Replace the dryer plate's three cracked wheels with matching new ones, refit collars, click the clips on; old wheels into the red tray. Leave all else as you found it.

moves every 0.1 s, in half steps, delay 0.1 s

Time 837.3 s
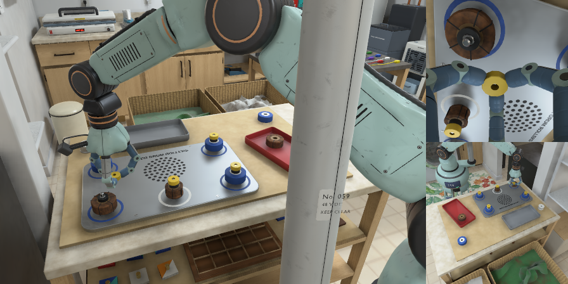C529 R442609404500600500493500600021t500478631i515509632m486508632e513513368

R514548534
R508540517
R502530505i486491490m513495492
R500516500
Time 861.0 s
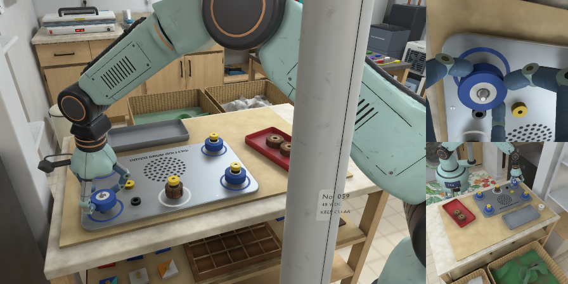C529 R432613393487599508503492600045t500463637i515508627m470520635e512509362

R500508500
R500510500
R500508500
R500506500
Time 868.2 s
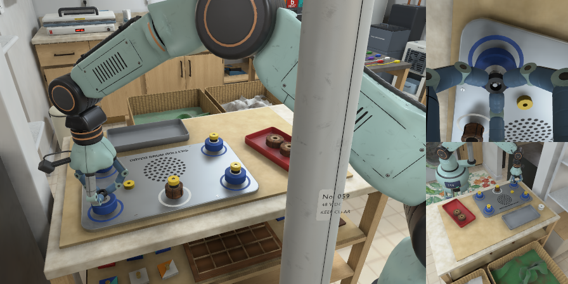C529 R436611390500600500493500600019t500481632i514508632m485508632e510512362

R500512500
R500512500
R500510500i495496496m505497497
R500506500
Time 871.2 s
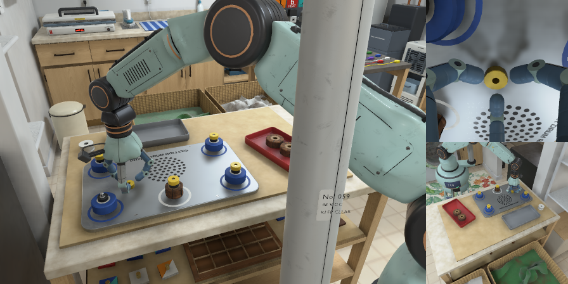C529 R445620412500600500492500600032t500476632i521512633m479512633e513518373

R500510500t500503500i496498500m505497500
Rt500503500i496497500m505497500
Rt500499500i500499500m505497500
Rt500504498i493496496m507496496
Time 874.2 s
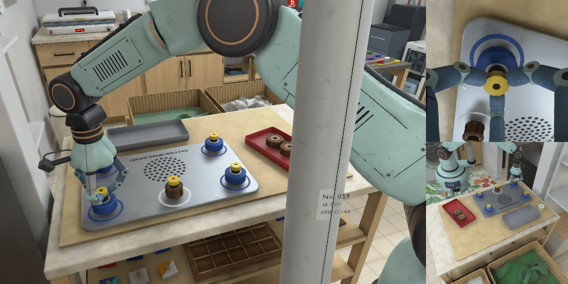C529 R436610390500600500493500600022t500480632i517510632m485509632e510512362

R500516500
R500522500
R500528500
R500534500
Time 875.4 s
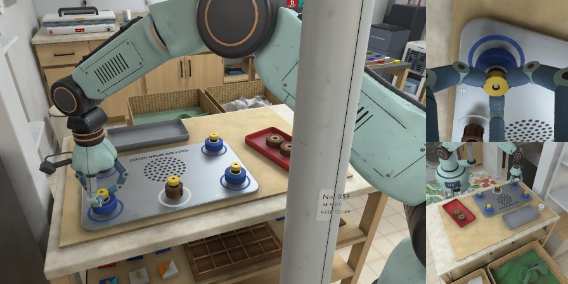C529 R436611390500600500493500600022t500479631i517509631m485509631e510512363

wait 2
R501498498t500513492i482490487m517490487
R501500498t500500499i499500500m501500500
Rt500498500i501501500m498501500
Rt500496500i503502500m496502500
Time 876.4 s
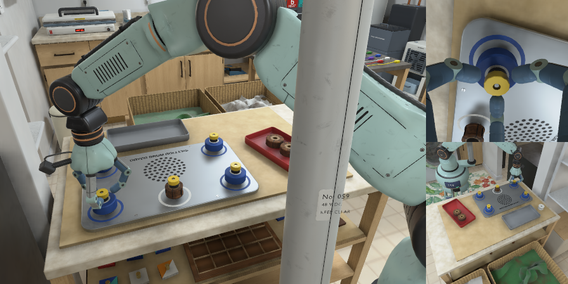C529 R436610390500600500493500600039t500472632i524514632m477513632e510512362

R534460512500508500500
R567464522500512500500
R588472529500514500500
R598482531500514500500
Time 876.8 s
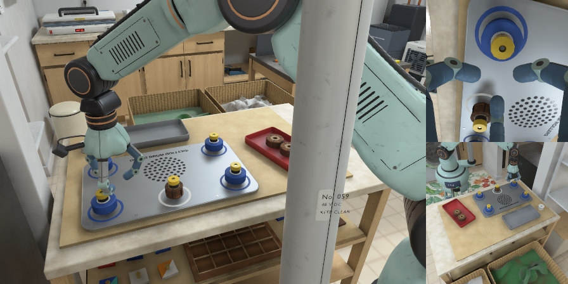C529 R446602393500600500499500600040t500472632i524514633m476514633e517504363

R601490532500514500500
R600498532500514500500
R590510528499514497500
R573520522499514497500
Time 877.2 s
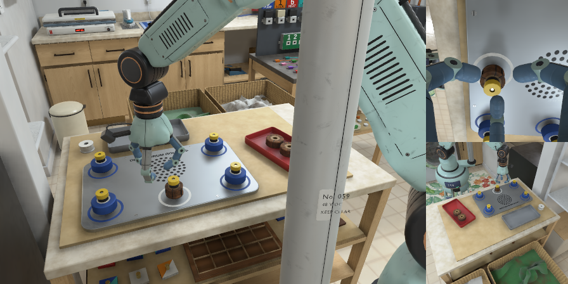C529 R468601401499600500510500600040t500472632i524514633m476514633e532493364

R542524514
R514524504
R500516500
hold
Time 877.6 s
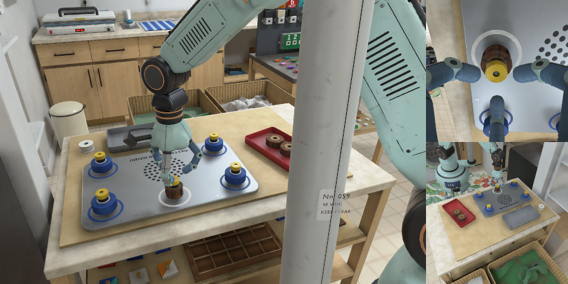C529 R476606403500600500515500599040t500472632i524514633m476514633e536492366

hold
R500500500
R500502500t500506500i495497500m505497500
R498512499
R498522499i495497500m505497500
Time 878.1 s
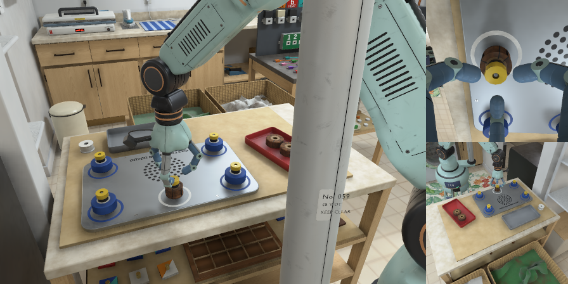C529 R476606403500600500515500599038t500473632i523513633m477513633e536492366

R498524499t500503501i495497500m505497500
R500520500500502500500i495497500m505497500
Rt500498500i495497500m505497500
Rt500502498i496498498m504498498
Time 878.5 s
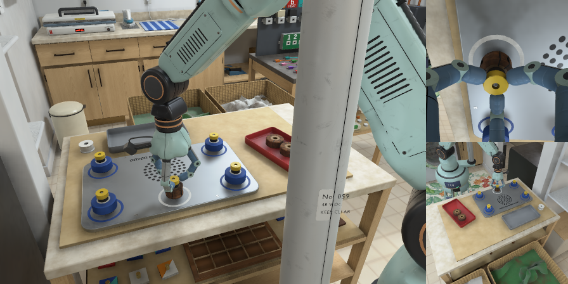C529 R476611403500600500515500599025t500478633i517510633m483510633e534494367

R500502500t500509495i489494492m511494492
Rt500515491i482490485m517490485
Rt500515491i480489484m519489484
Ri481489485m518488485
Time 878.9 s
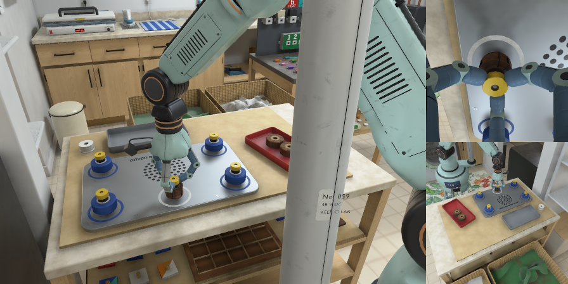C529 R476611403500600500516500599021t500479632i515508632m485509632e534495368

hold
Ri482490486
R500494500
R500490500
R500488500
R500484500
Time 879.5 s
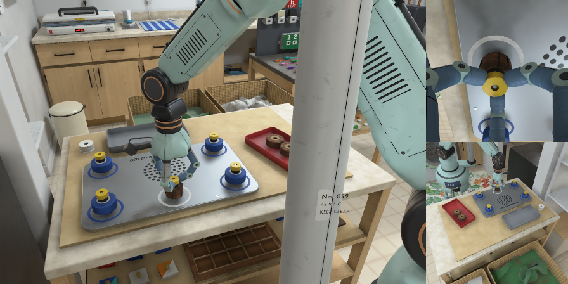C529 R476611403500600500515500599021t500479632i515508632m485509632e534494368

R500482500
R503484499
R500486500
R500484500
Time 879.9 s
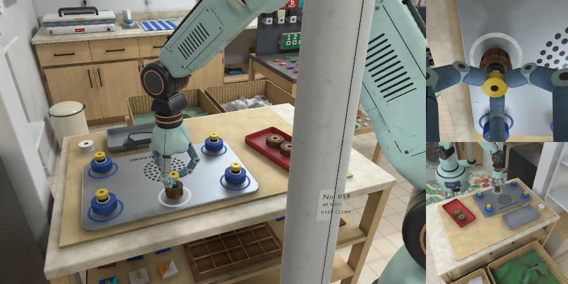C529 R476608403500600500516500599020t500479632i514508631m485509632e535493367

R500488500
hold
hold
hold
R507490505
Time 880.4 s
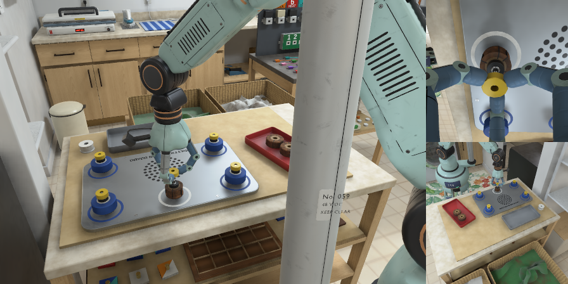C529 R476606403500600500516500599020t500479632i514508631m485509632e536492366

R516484513m517487485
R529500528
R540524539
R543544542
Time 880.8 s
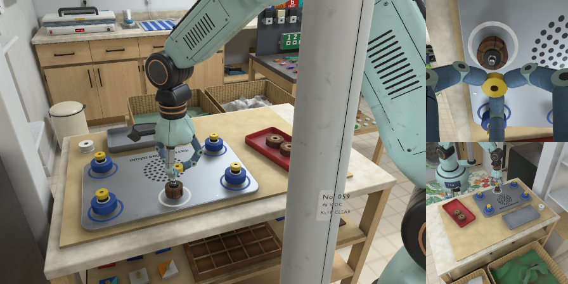C529 R479604406500600500515500599020t500479632i514508631m485508632e538491367

R540556539
R528556527t500515490i484489487m518488485
R517550516
R508538508
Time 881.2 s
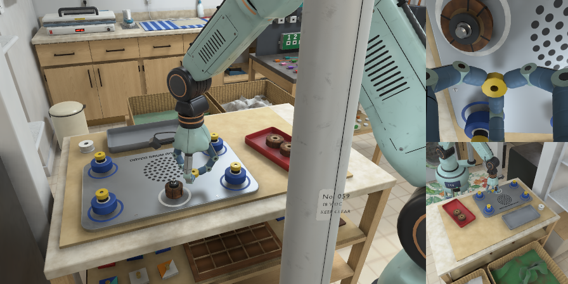C529 R487615414500600499515501599020t500479632i514508631m485508632e538496373

R502530501
R500516500
hold
hold
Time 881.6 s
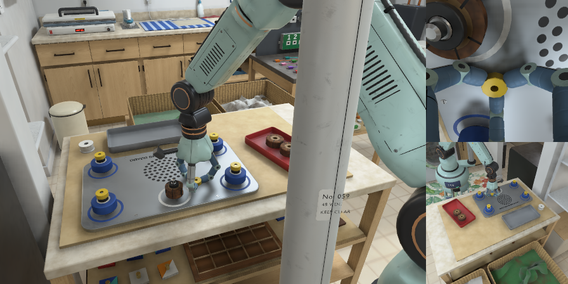C529 R488622415500600500515500599020t500479632i514508631m485508631e536499376

Rt500507496i491494495m510493494
R500500500t500500501i499500500m501500500
Rt500498500i501501500m499501500
Rt500497500i503502500m497502500
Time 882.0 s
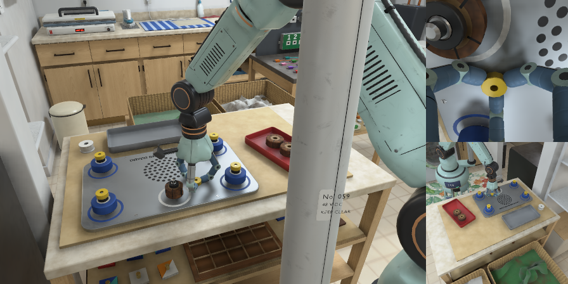C529 R488621415500600500515500599023t500478632i515509632m484509632e536498375

Rt500493500i507504500m493504500
R500498500t500493500i509505500m492505500
R500488500t500494501i509505501m492505501
R496474498t500500501i504502501m497502501
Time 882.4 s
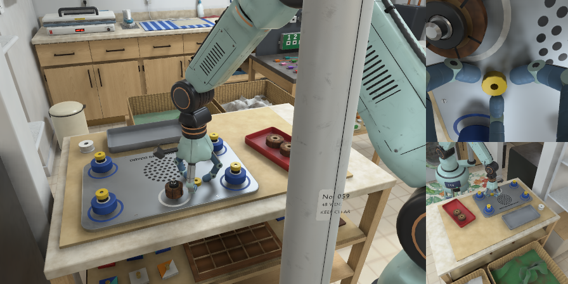C529 R488621415500600500515500599038t500471632i522513632m477513632e537498375

R488458488t500502500i500500501m500500501
R475446476t500503500
R463446465
R455452457
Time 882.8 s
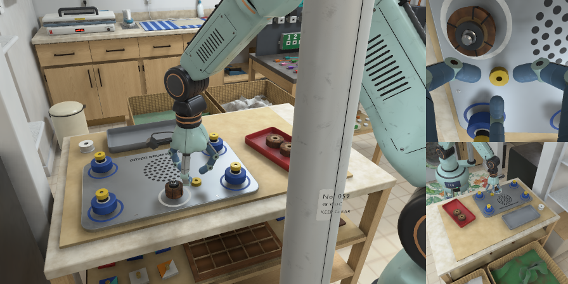C529 R485611412500600500516500599040t500472633i524514633m476514633e538495372

R457474458m501500500
R463492465500498500500
R478506480
R492514492
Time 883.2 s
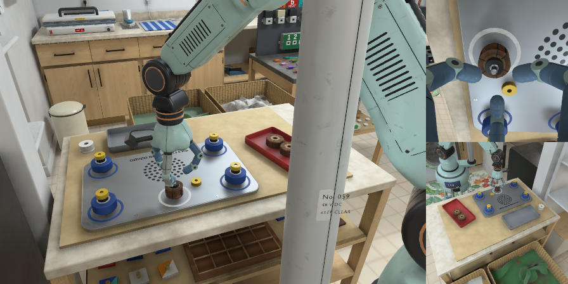C529 R476607403500600500515500599039t500473633i524514633m477514633e536492366

hold
R502504501
hold
hold
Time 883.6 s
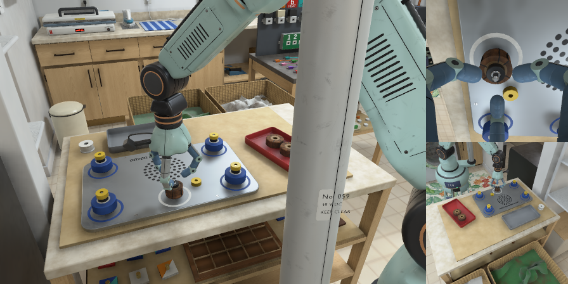C529 R476608403500600500515500599039t500473633i524514633m477514633e535493367

R500512500t500505500i495497500m505497500
R499524502
R499526502t500504500i495497500m505497500
R498518499t500503500i495497500m505497500
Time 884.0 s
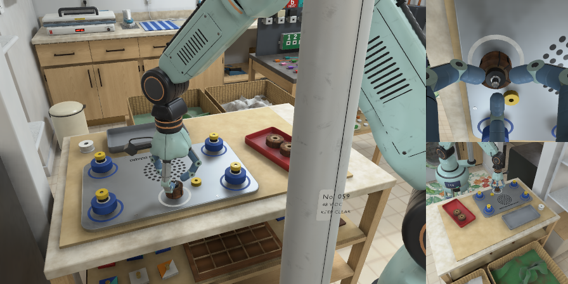C529 R476612403500600500515500599030t500477633i520511633m481512633e534494367

R501510498t500503500i495497500m505497500
Rt500503500i495497500m505497500
Rt500504500i495498500m504497500
Rt500500499i498499499m502499499
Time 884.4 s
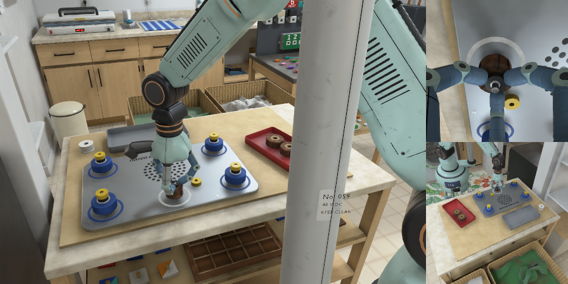C529 R476613403500600500515500599020t500480633i515508633m485509633e533495368

Rt500502497i496498496m504497496
R500504500t500504496i493496494m507496494
Rt500505497m507496495
R500496500i494497497
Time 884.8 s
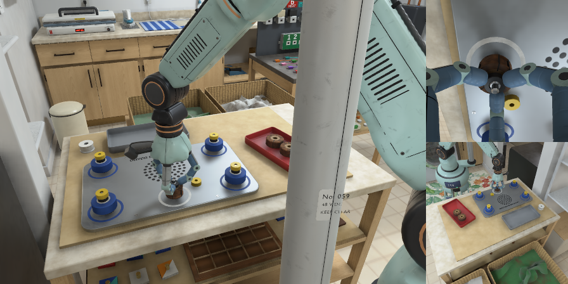C529 R476613403500600500515500599019t500480632i514508631m486508632e533495368

R500478500
R496460500
R478464506
R458486512
